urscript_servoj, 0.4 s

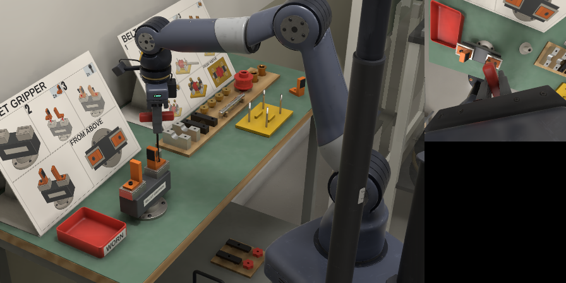R joints -32 29 71 1 79 149, 462 260 1104, 0 1 -100, 89 -45 -1, 17. Torso joints 531. Base. Camera -770 936 1934, 70 -47 -53, -56 -83 1
servoj([-0.5666, 0.5091, 1.2432, 0.0142, 1.3832, 2.6024])
rq_move(215)
set_torso([0.531])
set_base([0.000, 0.000, 0.0000])

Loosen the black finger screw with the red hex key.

servoj([-0.5633, 0.5131, 1.2388, 0.0207, 1.3889, 1.9226])
rq_move(255)
